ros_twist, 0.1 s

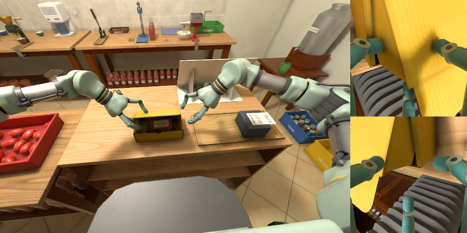R 497 -111 1000, -1 60 -80, -64 -62 -46, 72, tips 0 -44 147, 38 22 147, -39 22 146. L 502 114 981, -3 -60 -80, 61 -64 46, 75, tips 0 45 147, 39 -22 146, -39 -23 146. Base. Camera 106 -8 1413, 68 -6 -73, -9 -100 0

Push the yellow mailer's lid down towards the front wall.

right_twist: {linear: {x: -0.046, y: 0.043, z: 0.224}, angular: {x: -0.04, y: 0.10, z: -0.05}}
right_gripper: {position: 0.073}
right_thumb: {thumb_x: 0.000, thumb_y: 0.000, thumb_z: 0.000}
right_index: {index_x: 0.000, index_y: 0.000, index_z: 0.000}
right_middle: {middle_x: 0.000, middle_y: 0.000, middle_z: 0.000}
left_twist: {linear: {x: 0.000, y: 0.000, z: 0.000}, angular: {x: 0.00, y: 0.00, z: 0.00}}
left_gripper: {position: 0.073}
left_thumb: {thumb_x: 0.000, thumb_y: 0.000, thumb_z: 0.000}
left_index: {index_x: 0.000, index_y: 0.000, index_z: 0.000}
left_middle: {middle_x: 0.000, middle_y: 0.000, middle_z: 0.000}
cmd_vel: {linear: {x: 0.000, y: 0.000}, angular: {z: 0.00}}
